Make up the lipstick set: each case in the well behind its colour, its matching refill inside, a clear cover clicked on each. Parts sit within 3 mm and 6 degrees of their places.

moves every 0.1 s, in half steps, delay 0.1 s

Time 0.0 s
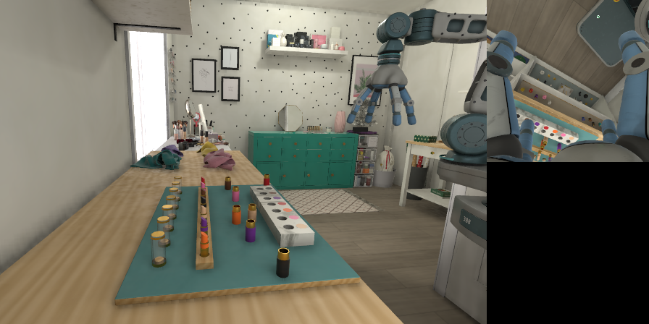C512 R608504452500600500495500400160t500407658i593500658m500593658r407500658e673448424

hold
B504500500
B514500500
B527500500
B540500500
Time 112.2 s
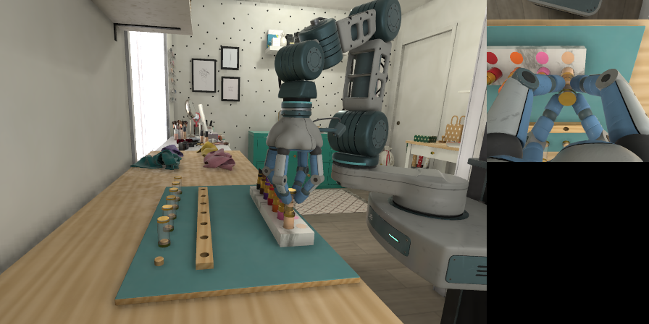C512 R527542378500600500441500419018t500482657i518500657m500519657r480500656e579446418

R500508500
R500516500t500509496i486500493m500486493r513500494
Rt500503499i495500498m500495498r504500498
R500502500t500499500i501500500m500501500r499500500
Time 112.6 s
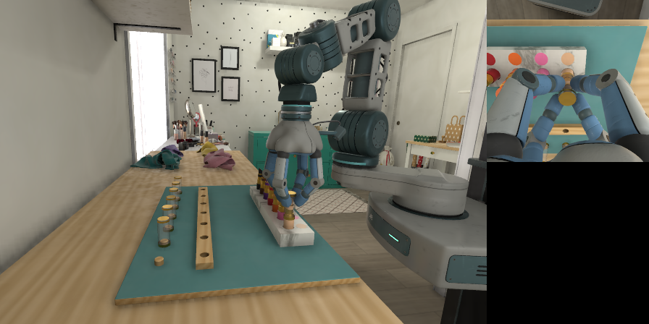C512 R527544378500600500441500419019t500481657i518500657m500519657r480500656e578446417

Rt500497500i503500500m500503500r497500500
Rt500495500i505500500m500505500r495500500
Rt500491500i510500500m500509500r491500500
Rt500493500i508500500m500507500r493500501
Rr497500501
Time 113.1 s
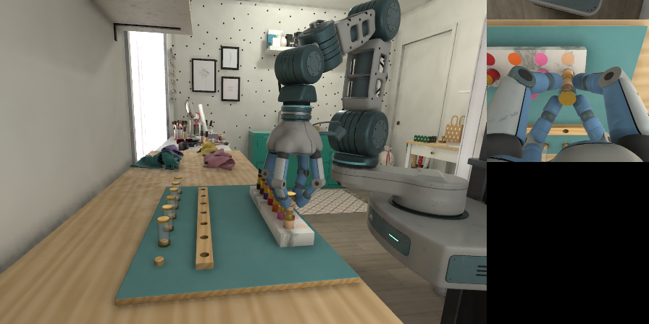C512 R527544378500600500441500419033t500474657i525500658m500526658r473500657e578446417

R500492502
R500480502
R494466499
R480452496
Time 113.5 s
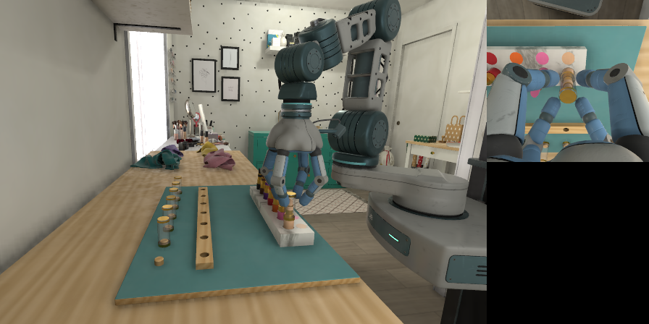C512 R527542378500600500441500419038t500471657i529500657m500529657r472500658e579446418

R458452495
R430464492
R409482486
R401496484
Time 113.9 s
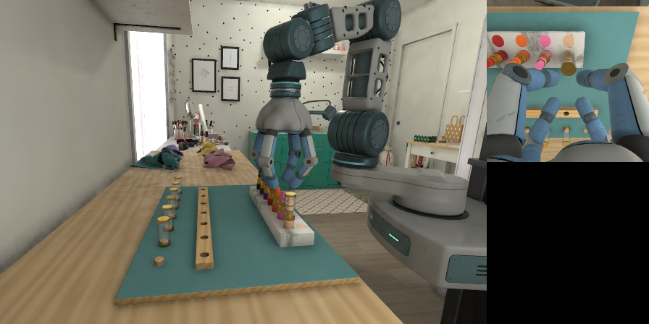C512 R519533377500600499441500419038t500471657i529500657m500529657r472500658e576446415

R401506486
R402512489
R403518487
R403522485
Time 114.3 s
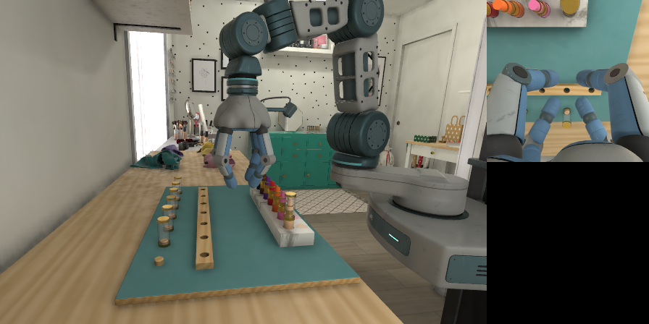C512 R495534374501600500441500419038t500471657i529500657m500529657r472500658e555449403

R403526485
R405530487
R411536488
R419540487
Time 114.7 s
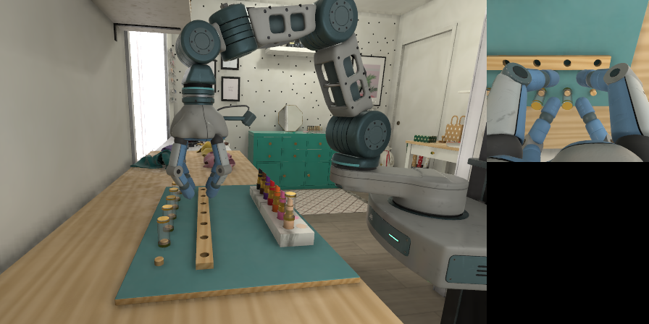C512 R478538371501600500441500419038t500471657i529500657m500529657r472500658e542454397

R433538488
R451534491
R470526495
hold
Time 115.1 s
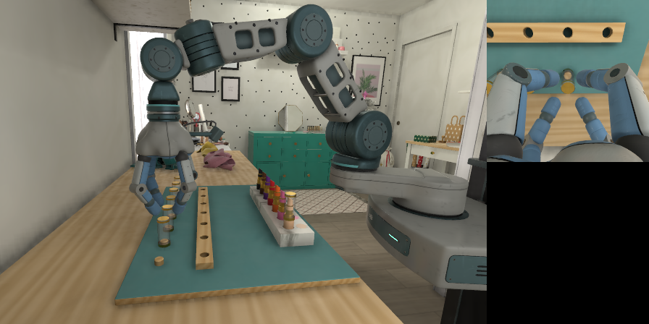C512 R463547369501600500441500419038t500471657i529500657m500529657r472500658e528463392

hold
hold
hold
R500512500
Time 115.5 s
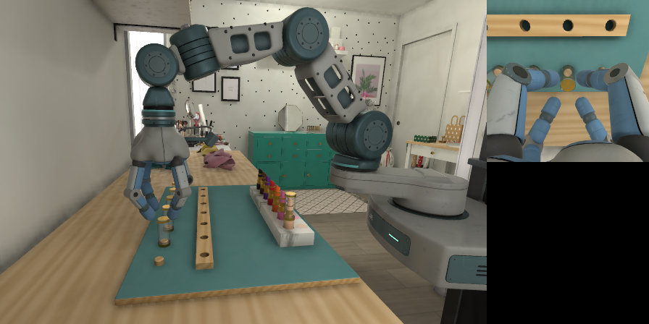C512 R462548369500600500441500419038t500471657i529500657m500529657r472500658e528463391

R500522500
R500526500e495510503
R502524500t500504500i495500500m500495500r505500500e495512505
R500522502
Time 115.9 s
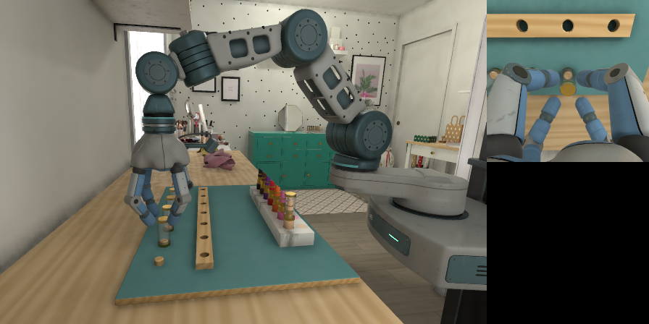C512 R462552369500600500442500419038t500471657i529500657m500529657r472500658e527465392

R500522500t500504500i495500500m500495500r505500500
Rt500504500i495500500m500495500r505500500
R500504500t500504500i495500500m500495500r505500500
Rt500504500i495500500m500495500r505500500
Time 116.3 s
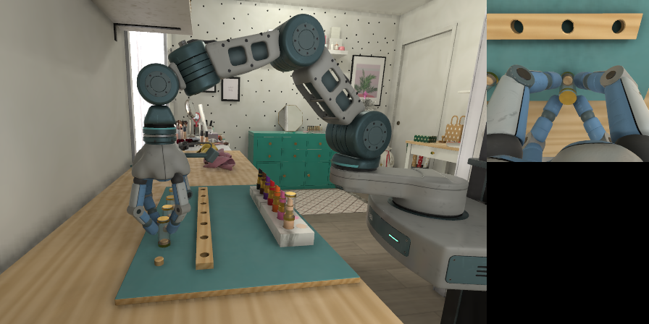C512 R462555369500600500441500419029t500476657i523500658m500523658r477500658e526466392

Rt500504500i495500500m500495500r505500500
Rt500504501i499500500m500499500r501500500
R500494500t500501499i496500498m500496498r504500498
R500482500t500505497i488500494m500489494r512500494
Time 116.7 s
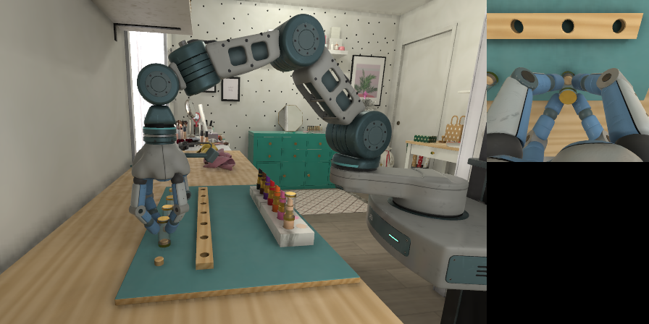C512 R462555369500600500441500419021t500480658i521500658m500520658r480500658e526466392

R502464500t500509494i482500490m500482490r518500490
R508444503t500511494i481500490m500481490r519500490
R523432508t500510495m500482491
R544422514
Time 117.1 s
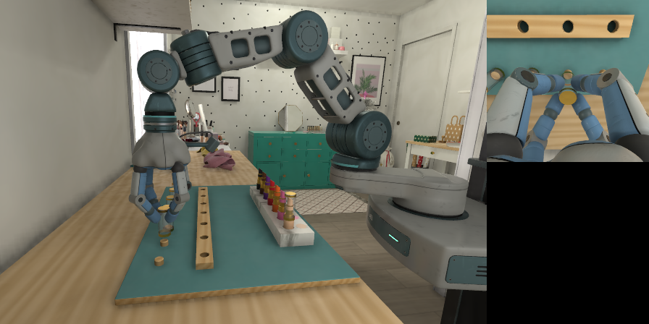C512 R463548369500600500441500419019t500481656i519500657m500519657r482500657e529464392

R566426520
R583438527
R592452531
R596462532
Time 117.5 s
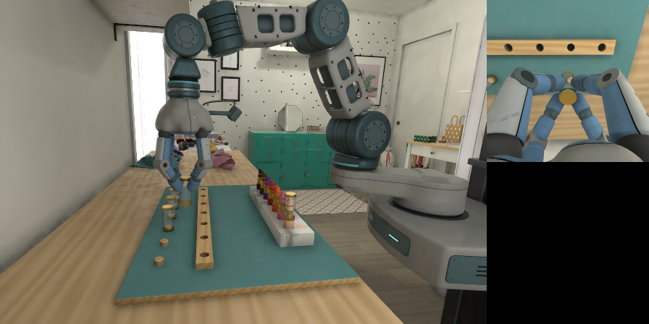C512 R477532374499600500441499419019t500481656i519500657m500519657r482500657e547452401

R600472532
R602480533
R604486533
R604490533
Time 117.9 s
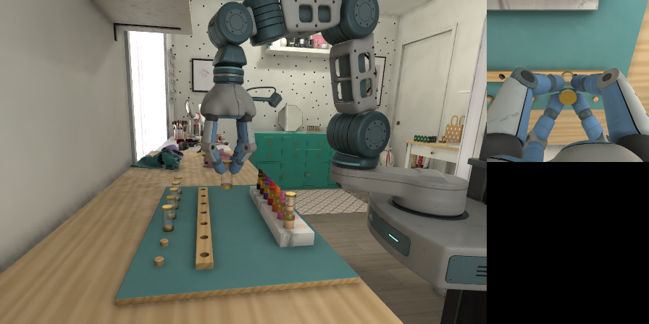C512 R498527381499600500441499419019t500481656i519500657m500519657r482500657e566447410

R600496532
R592502531
R579508526
R560510519
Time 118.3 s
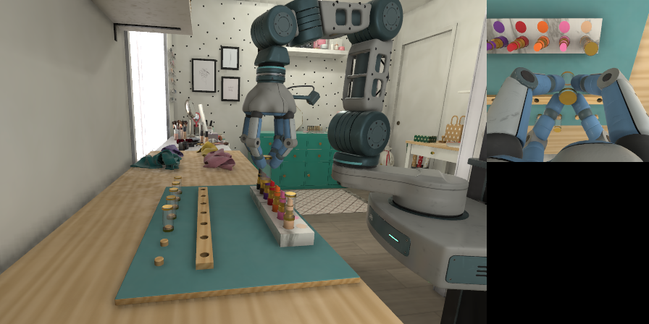C512 R518526387499600500442499419019t500481656i519500657m500519657r482500657e583447420

R536508513
R515504505
R504502501
hold
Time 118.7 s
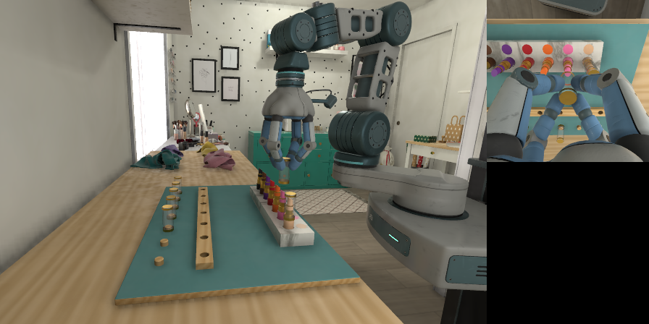C512 R525527389499600500441499419019t500481656i519500657m500519657r482500657e587447423

hold
R500518500
R500538500
R500554500
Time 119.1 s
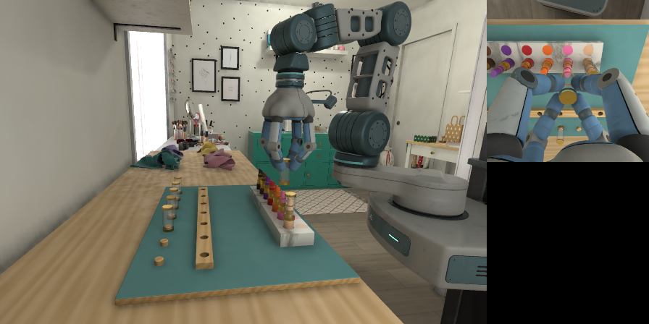C512 R525529389500600500441500419019t500481656i519500657m500519657r482500657e587447423

R500560500
R500550500
R500534500
R500522500
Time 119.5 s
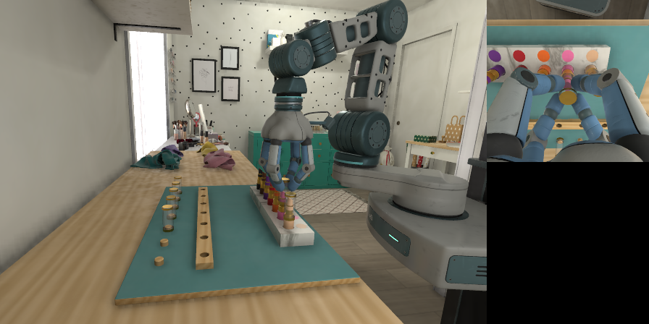C512 R525540389500600500441500419019t500481656i519500657m500519657r482500657e583447421

R500518500
R500512500
R500504500
hold
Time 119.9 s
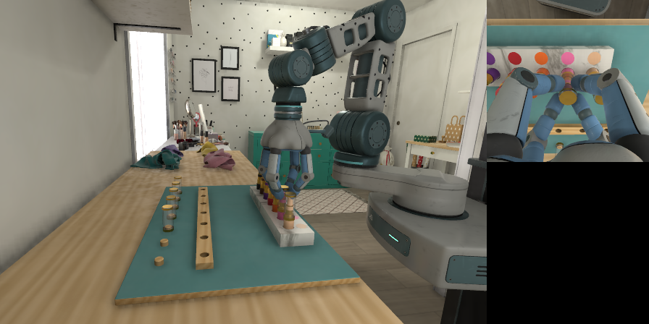C512 R525544389500600500441500419019t500481656i519500657m500518657r482500657e582446420

hold
R500514500
R500526500
R502528500
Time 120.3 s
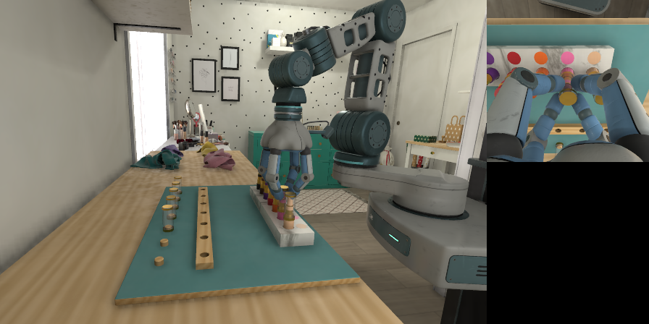C512 R524545389499600499441499419018t500481656i519500657m500518657r482500657e581446419

R502528502
R502528502
R502524502
R502508500
R502492500
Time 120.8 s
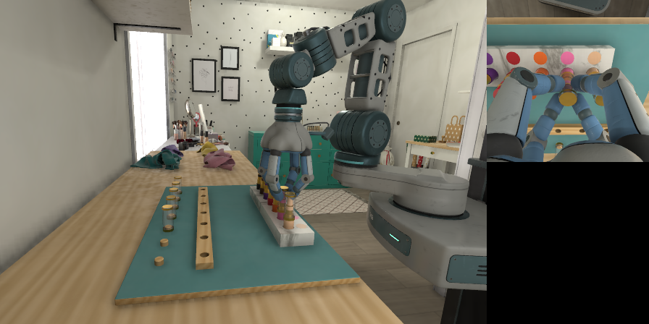C512 R525545389499600499441499419018t500481656i519500657m500518657r482500657e581446420

R502488500
R502486500
R500490500
hold
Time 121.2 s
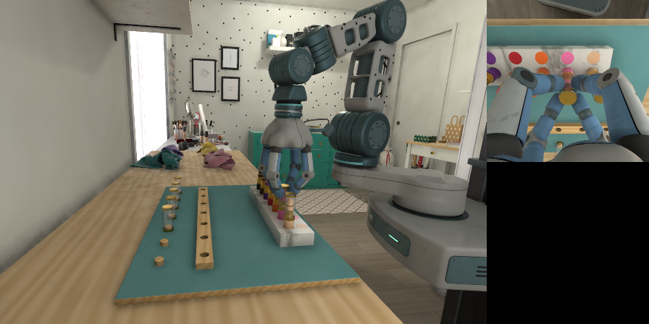C512 R525543389500600500441500419019t500481656i519500657m500518657r482500657e582447420

hold
hold
R500508500
R500514500t500508497i486500494m500487494r514500494
Rt500503499i495500498m500495498r505500498
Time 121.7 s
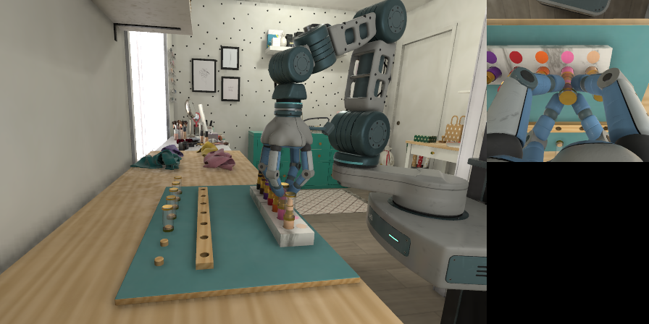C512 R525543389500600500441500419019t500481656i519500657m500518657r482500657e582446420

Rt500499500i501500500m500501500r499500500
Rt500497500i503500500m500503500r497500500
Rt500495500i505500500m500505500r495500500
Rt500492500i508500499m500509499r491500499
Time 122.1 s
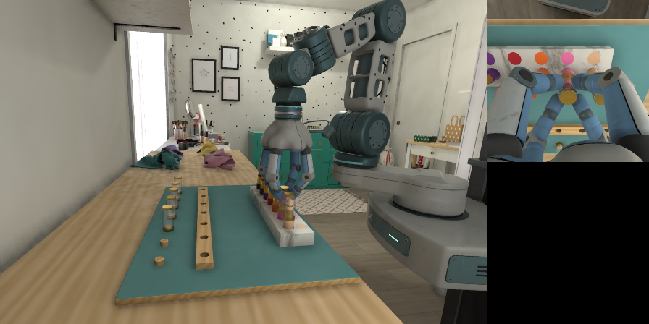C512 R525544389500600500441500419025t500478656i522500657m500521657r479500657e582446420

Rt500494501i506500500m500507500r493500500
hold
R500492500
R500480500
